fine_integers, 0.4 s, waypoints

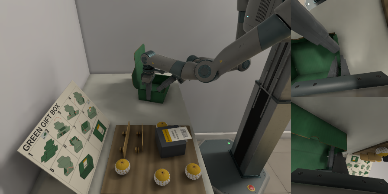R 548 -57 97, 80 23 -55, -25 97 5, 0. L 609 -70 33, 0 0 -100, 31 95 0, 9. Base. Camera 635 897 689, 0 -83 -56, -100 1 -1
54846,-5711,9715,-2383,21511,2014,0,60916,-6973,3298,-4893,-31007,-72,889,0,0,0

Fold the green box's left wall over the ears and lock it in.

54664,-5697,7411,-2492,22104,1947,0,60957,-7061,2433,-4899,-31024,24,668,2,-5,1
